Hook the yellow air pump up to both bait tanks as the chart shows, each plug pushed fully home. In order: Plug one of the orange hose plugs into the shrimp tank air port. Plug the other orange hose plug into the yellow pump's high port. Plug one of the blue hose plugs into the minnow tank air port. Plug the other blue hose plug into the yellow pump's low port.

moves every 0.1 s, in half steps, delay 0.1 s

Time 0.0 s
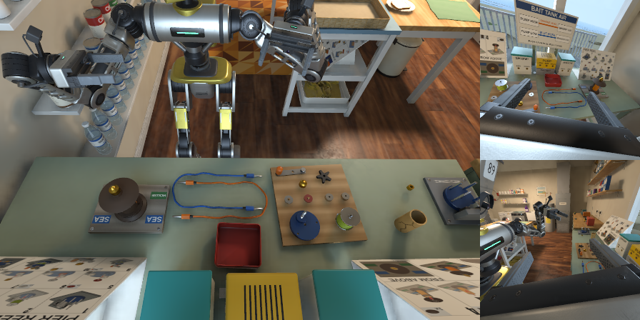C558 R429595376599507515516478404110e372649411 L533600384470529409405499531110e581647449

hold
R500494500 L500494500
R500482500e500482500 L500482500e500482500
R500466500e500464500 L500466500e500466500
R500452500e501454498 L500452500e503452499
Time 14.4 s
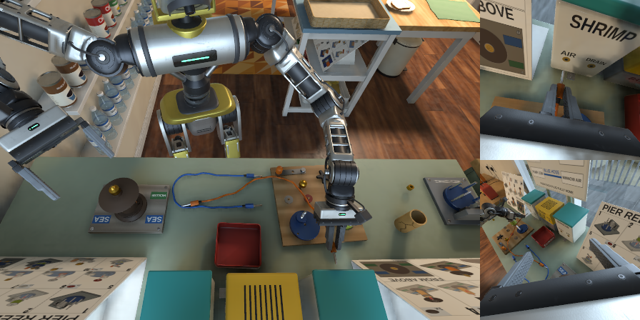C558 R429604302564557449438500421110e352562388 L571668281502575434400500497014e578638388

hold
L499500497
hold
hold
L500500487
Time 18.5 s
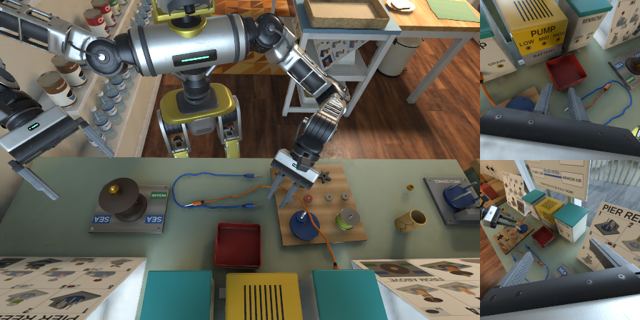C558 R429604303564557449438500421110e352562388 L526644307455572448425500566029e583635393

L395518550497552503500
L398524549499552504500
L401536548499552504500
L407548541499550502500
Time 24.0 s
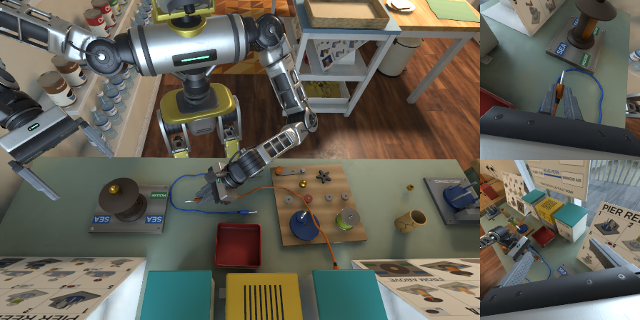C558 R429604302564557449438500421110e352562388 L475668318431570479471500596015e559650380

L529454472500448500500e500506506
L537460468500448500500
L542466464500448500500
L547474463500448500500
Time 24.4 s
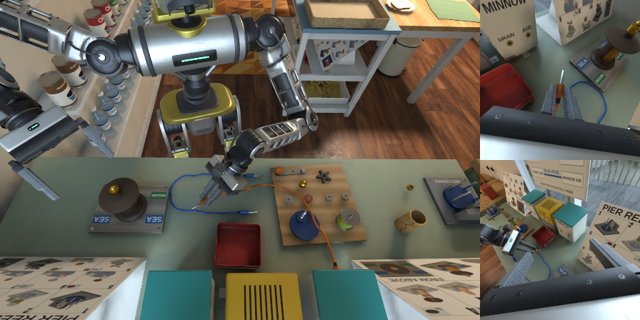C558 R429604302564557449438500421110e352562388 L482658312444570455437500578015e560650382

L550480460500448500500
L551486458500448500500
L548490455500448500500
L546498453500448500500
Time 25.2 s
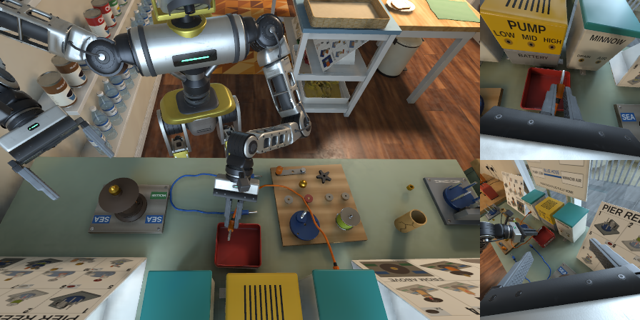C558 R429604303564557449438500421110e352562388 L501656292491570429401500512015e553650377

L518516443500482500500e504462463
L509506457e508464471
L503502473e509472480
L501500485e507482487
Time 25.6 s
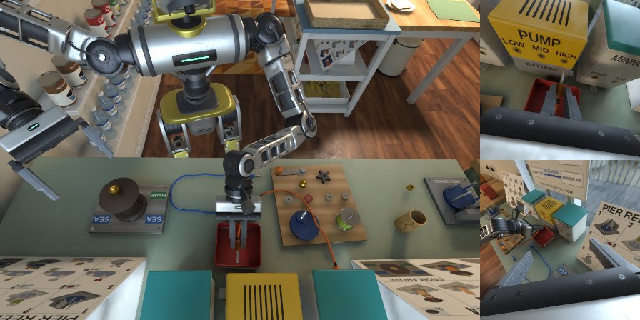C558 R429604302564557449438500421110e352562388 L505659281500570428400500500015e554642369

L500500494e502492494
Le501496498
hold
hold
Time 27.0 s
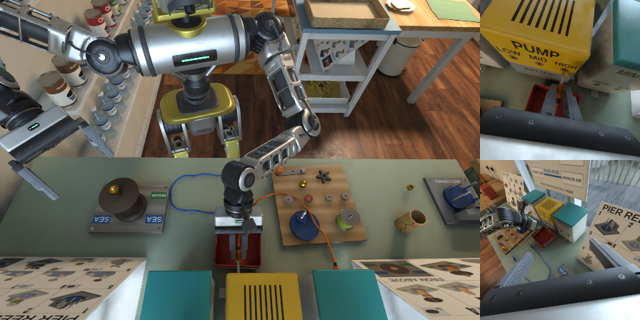C558 R429604302564557449438500421110e352562388 L505658275501578437400500498015e552633361

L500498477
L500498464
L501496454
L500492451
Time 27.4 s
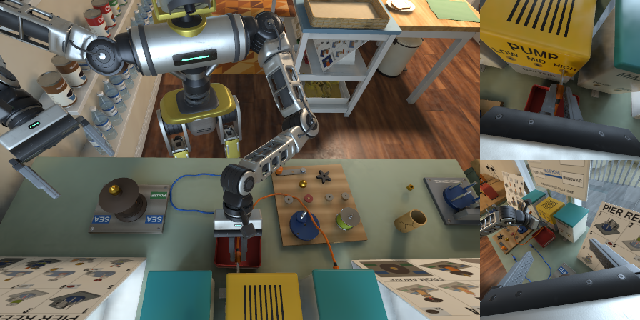C558 R429603303564557449438500421110e352562388 L505659273501580440400500498015e550632359

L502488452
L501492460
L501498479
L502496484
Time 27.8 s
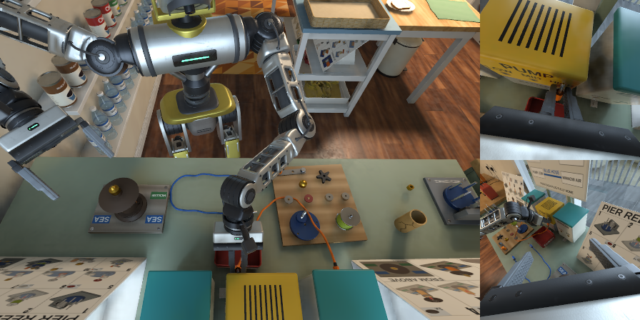C558 R429604303564557449438500421110e352562388 L505658266501579439400500498015e546629356

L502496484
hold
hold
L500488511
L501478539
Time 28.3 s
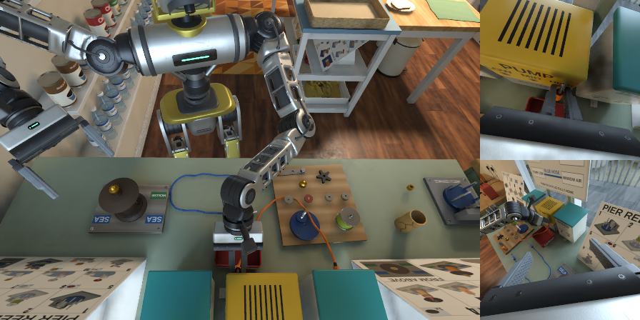C558 R429604303564557449438500421110e352562388 L505658266501579439400500499015e546629356

L498466567
L496444577
L491426575
L482420568503502499500e520466492
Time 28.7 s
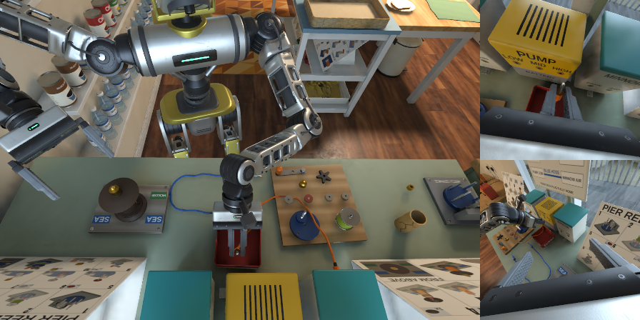C558 R429604303564557449438500421110e352562388 L504650278501577436400500498015e553630360

L469436570503514497500e520460490
L460458577506528496500e518474498
L456478576508540494500e516488503
L456488570508548494500
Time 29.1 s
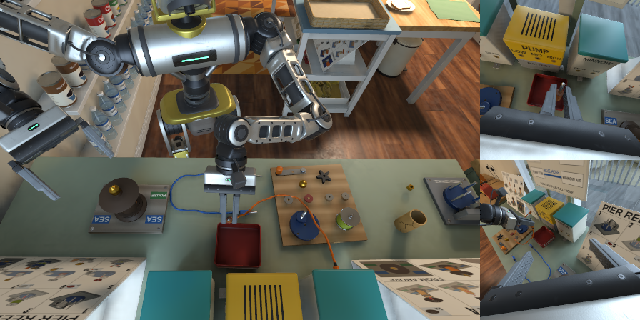C558 R429604302564557449438500421110e352562388 L498637293496578438400502508015e558624359

L457500568509552493500
L457506568509554493500
L459512568509554493500
L464520566508552494500
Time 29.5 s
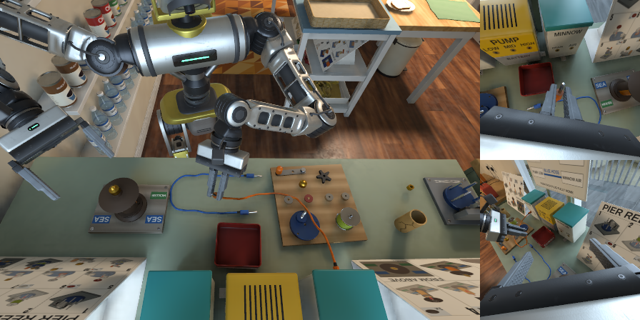C558 R429604302564557449438500421110e352562388 L489636308479582448411505544015e560623360

L470534561508552494500
L476546555509552493500
L488558547509552493500
L497564537508552494500
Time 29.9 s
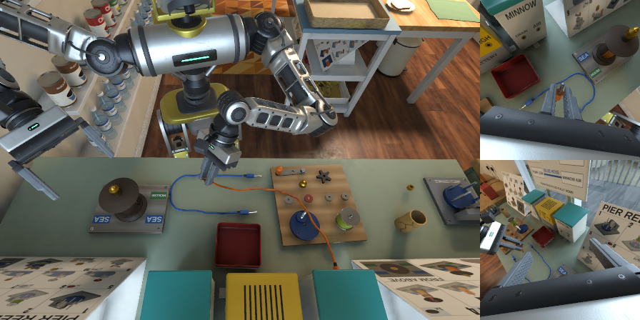C558 R429604303564557449438500421110e352562388 L482642321465587464435505576015e562626363

L501570528510552495500
L503572522509550493500
L498580516506546494500
L495584513506538496500
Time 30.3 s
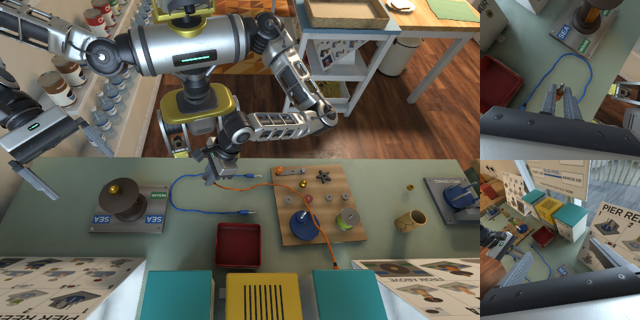C558 R429604302564557449438500421110e352562388 L482657328460590485468502595015e565630367

L490578509503522497500
L486566504
L483548500
L484532498499500502500
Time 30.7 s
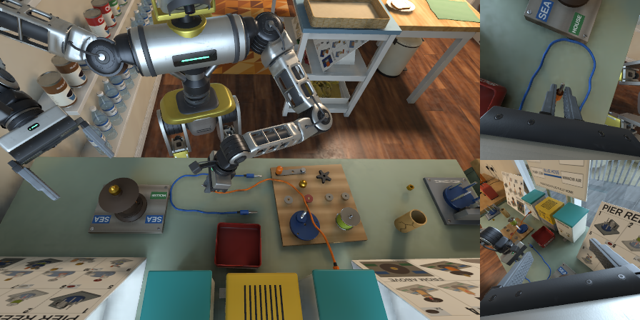C558 R429604302564557449438500421110e352562388 L480673329460591494486500599015e563636369

L484522497499500510500
L484518497497498520500
L482514496497498527500
L482514498496500528500
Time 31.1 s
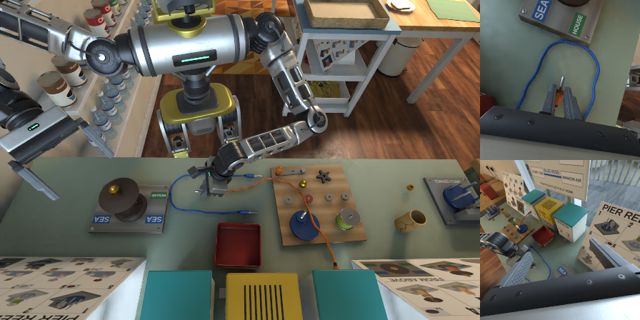C558 R429604302564557449438500421110e352562388 L476679329453588493486500599015e562640372

L480512497495500526500
L482512496496500522500
hold
L496504501501500504515
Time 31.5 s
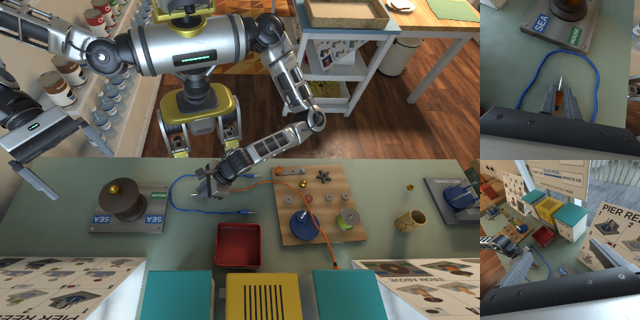C558 R429604303564557449438500421110e352562388 L472681328438578491486500599015e563644377

hold
hold
hold
L501500498499500502500
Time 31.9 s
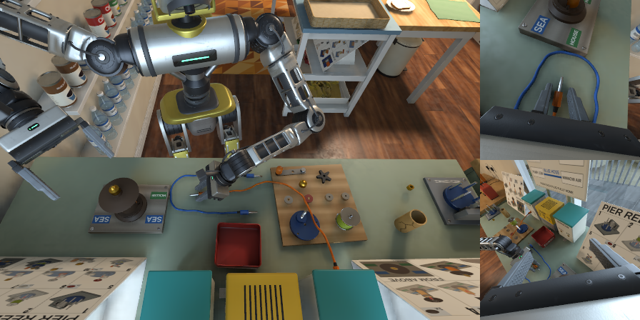C558 R429604302564557449438500421110e352562388 L472682328437577491486500599030e563645378

L506500500497500508500
L514500503498500512500
L516498503499500515500
L513498500498500512500
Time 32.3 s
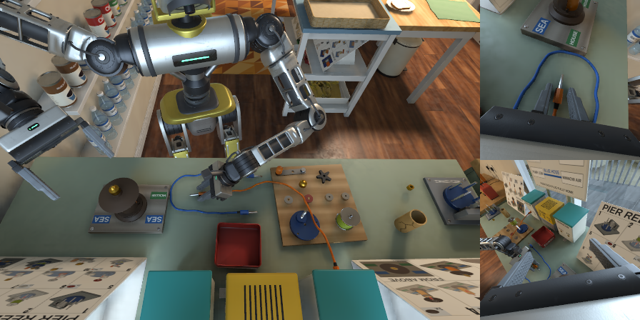C558 R429604303564557449438500421110e352562388 L474682329432573490486500599030e565646381

hold
L502500501
hold
hold
hold
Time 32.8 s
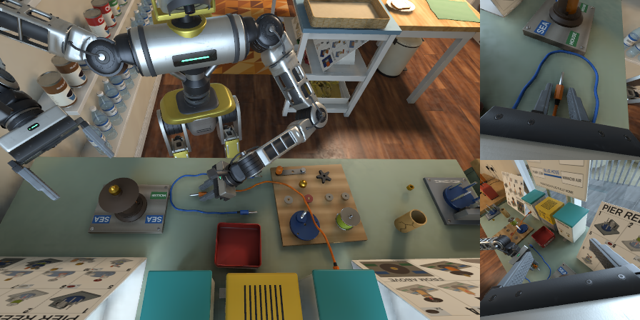C558 R429604302564557449438500421110e352562388 L475682329429570490486500599030e567646383

hold
hold
L499500502
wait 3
L503500499500502506500
L504498499500504513470
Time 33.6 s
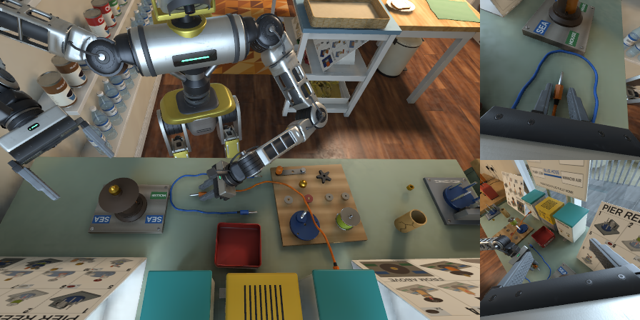C558 R429604302564557449438500421110e352562388 L475682329429570490486500599030e567646384

hold
hold
hold
hold
hold
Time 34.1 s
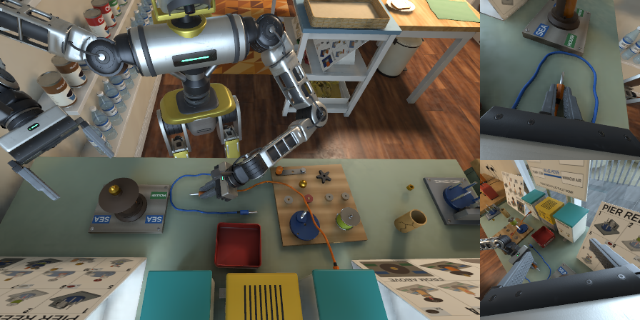C558 R429604302564557449438500421110e352562388 L475682329425566491488500599015e567647385

L503474499
L504446495500496500500
L507432487500480500500
L509432482501462498500e514490503
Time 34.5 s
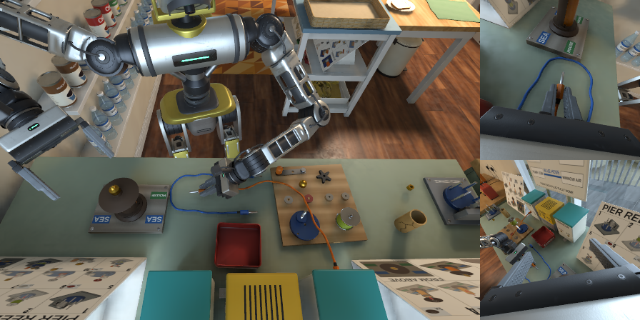C558 R429604302564557449438500421110e352562388 L476672328426566486482500598015e569644384

L516436474501452496500
L522446467501450496500
L527456459501448498500
L534464452503446499500
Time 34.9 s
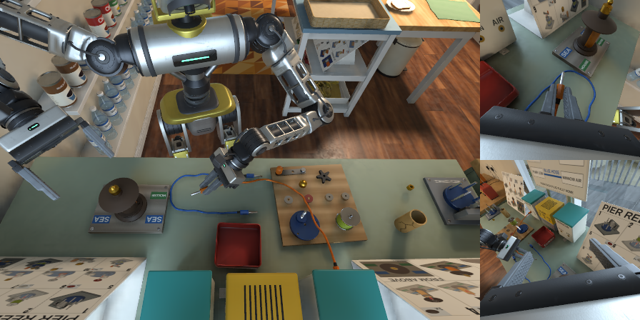C558 R429604302564557449438500421110e352562388 L480661322436568464452500588015e571643384

L538470447503446499500
L542476447503448497500
L542482447503448497500
L543486445503448497500
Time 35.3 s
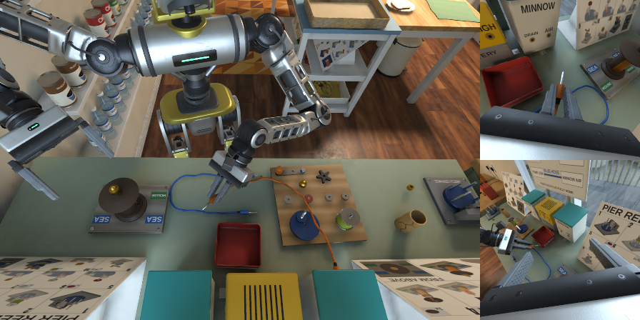C558 R429604302564557449438500421110e352562388 L488655311455569444422499562015e568643382

L543492443503448497500
L543498443503446499500
L541506444503446499500
L536512445503450499500
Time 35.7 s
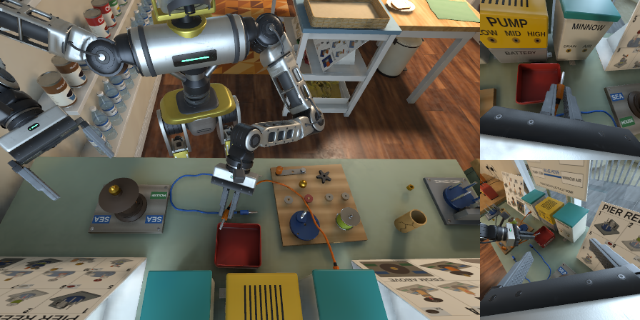C558 R429604302564557449438500421110e352562388 L498654299481571433404499527015e562644376

L531520437503458499500e477478462
L527524429503468499500e493454455
L518518436501482498500e501452462
L508508454e501462473
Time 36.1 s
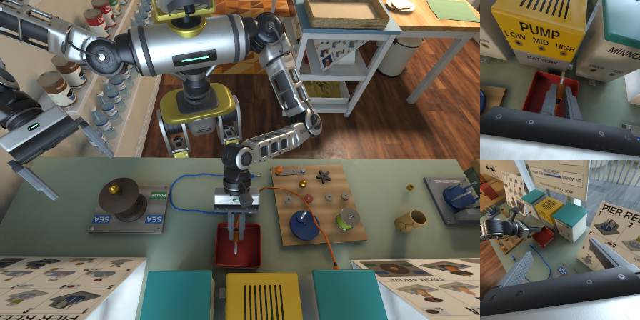C558 R429604302564557449438500422110e352562388 L504658285501573431400500499015e557640368

L504502472e502478484
L501500485
L500500494
L499500497
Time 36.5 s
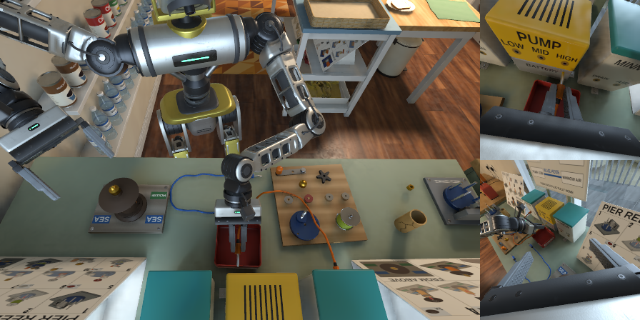C558 R429604302564557449438500421110e352562388 L505659279502573431400500498015e557634364

hold
hold
hold
L500500487499498502500
L500500475497498501500
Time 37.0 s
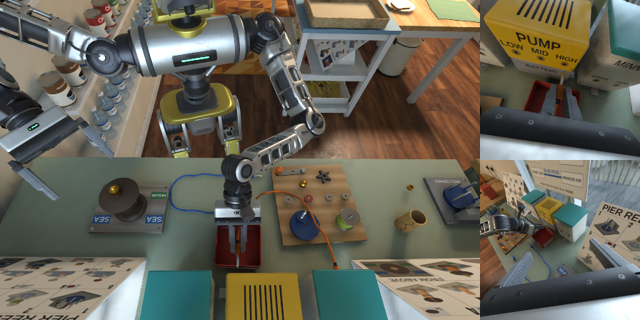C558 R429604302564557449438500421110e352562388 L505659279502573431400500498015e556634364

L500500475
L500500483
L500498487
L499498485
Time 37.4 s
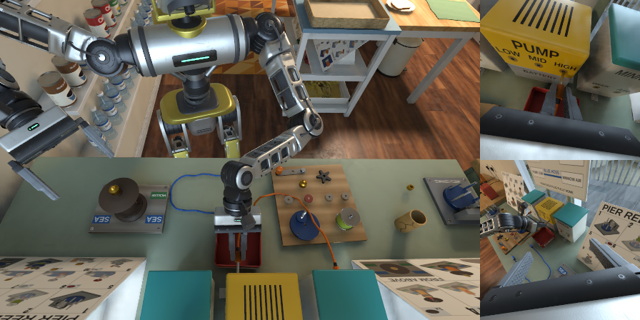C558 R429604302564557449438500421110e352562388 L505659274502572430400500497015e554633362

L499498478
L499498474
L499498472
L499500468
